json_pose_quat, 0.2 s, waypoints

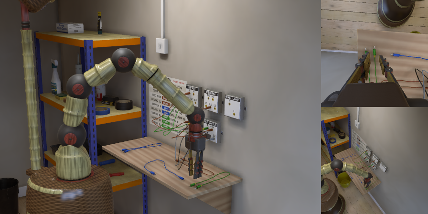R 386 -438 66, -2 0 -100, 25 97 0, 30. Base. Camera -1266 -1382 854, 80 55 -24, 57 -82 0
{"arm": {"position": [0.386, -0.438, 0.066], "rotation": [0.011, -0.124, -0.992, 0.000], "gripper": 0.030}, "base": [0.000, 0.000, 0.000]}

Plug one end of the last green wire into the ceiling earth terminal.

{"arm": {"position": [0.387, -0.438, 0.063]}}
